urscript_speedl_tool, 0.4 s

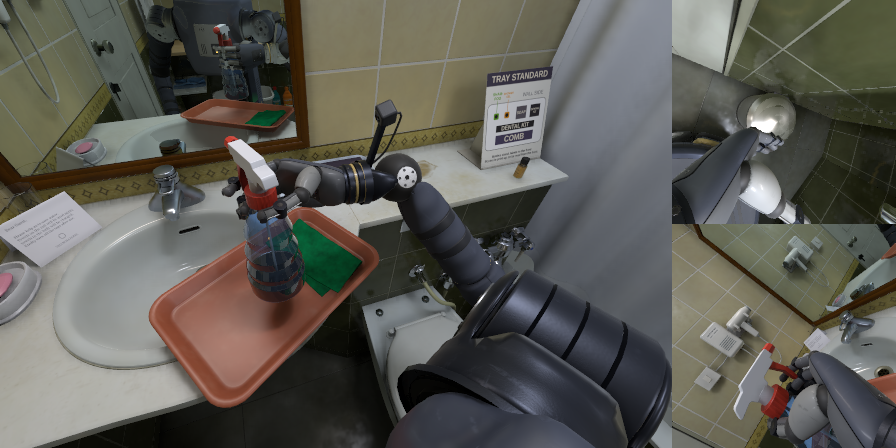R -109 228 285, -62 -4 -78, -79 1 62, 35, tips 13 15 124, 21 79 125, 4 51 125, -12 63 121, -28 90 109. L -321 801 -100, 3 20 98, 48 -86 16, 96, tips 15 12 123, 21 -106 124, 4 -106 125, -13 -107 122, -28 -104 102. Base. Head -44 43. Camera 1284, 0 68 73, 100 0 0

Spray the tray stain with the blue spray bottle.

speedl(in_tool([0.017, -0.099, -0.240, -0.39, 0.13, 0.31]), a=5) # right
rq_move(202) # right
set_thumb([0.004, -0.001, 0.000]) # right
set_index([0.000, 0.000, 0.000]) # right
set_middle([0.000, 0.000, 0.000]) # right
set_ring([0.000, 0.000, 0.000]) # right
set_little([0.000, 0.000, 0.000]) # right
speedl(in_tool([0.000, 0.000, 0.000, 0.00, 0.00, 0.00]), a=5) # left
rq_move(0) # left
set_thumb([0.000, 0.000, 0.000]) # left
set_index([0.000, 0.000, 0.000]) # left
set_middle([0.000, 0.000, 0.000]) # left
set_ring([0.000, 0.000, 0.000]) # left
set_little([0.000, 0.000, 0.000]) # left
set_base([0.000, 0.000, 0.000])
set_head([0.00, 0.00])
